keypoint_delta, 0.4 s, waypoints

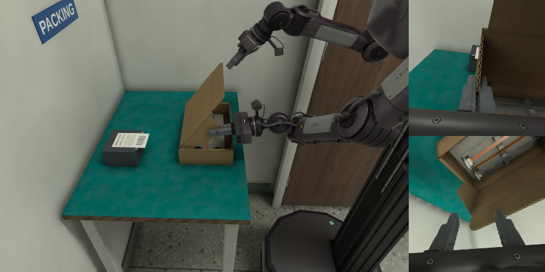R 100 414 911, -59 80 12, -45 -20 -87, 50. L 20 543 683, -99 14 0, 0 -3 100, 2. Base. Camera 685, -1 64 77, 100 1 0

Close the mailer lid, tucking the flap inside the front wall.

R469468468538518495505507522 L500500500499501496499500505
